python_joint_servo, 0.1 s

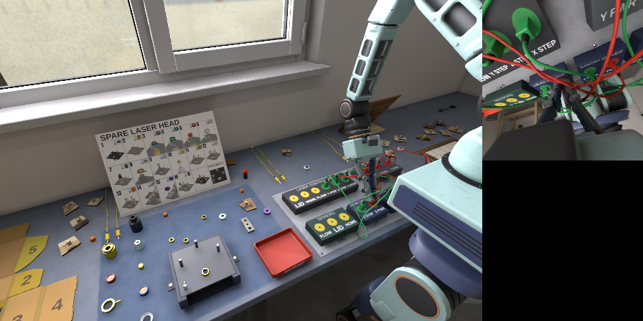R joints 6 51 4 124 2 42 6, 227 10 56, -60 10 -80, -18 -98 1, 10. Torso joints 453. Base. Camera -118 592 587, 76 -32 -57, -41 -91 -4
arm.servo_j([0.111, 0.892, 0.064, 2.168, 0.031, 0.730, 0.104])
arm.gripper.move(0.010)
torso.move(0.453)
base.move(0.000, 0.000, 0.000)

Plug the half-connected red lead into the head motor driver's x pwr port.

arm.servo_j([0.111, 0.891, 0.064, 2.169, 0.031, 0.729, 0.104])
arm.gripper.move(0.024)
